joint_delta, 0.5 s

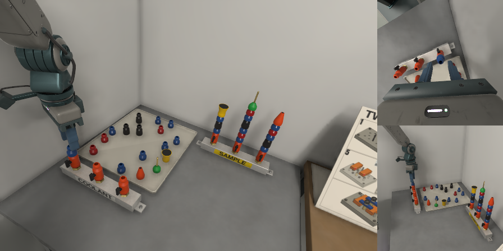R joints -36 27 -10 120 8 33 48, 438 201 955, 0 0 -100, 46 89 0, 39. Torso joints 580. Base. Camera 133 -151 1335, 79 14 -60, 27 -95 14

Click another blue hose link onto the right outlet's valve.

R636540540496472462278500 B500500500
